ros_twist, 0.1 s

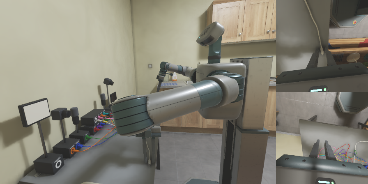R 404 -439 1022, 27 0 -96, 0 100 0, 23. L 408 249 819, -4 27 -96, -99 -11 1, 28. Base. Camera 314 843 1301, 21 -96 -20, -98 -21 -6

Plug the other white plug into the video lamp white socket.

right_twist: {linear: {x: 0.000, y: 0.000, z: 0.000}, angular: {x: 0.00, y: 0.00, z: 0.00}}
right_gripper: {position: 0.023}
left_twist: {linear: {x: -0.003, y: -0.002, z: -0.005}, angular: {x: 0.00, y: 0.00, z: 0.00}}
left_gripper: {position: 0.028}
cmd_vel: {linear: {x: 0.000, y: 0.000}, angular: {z: 0.00}}
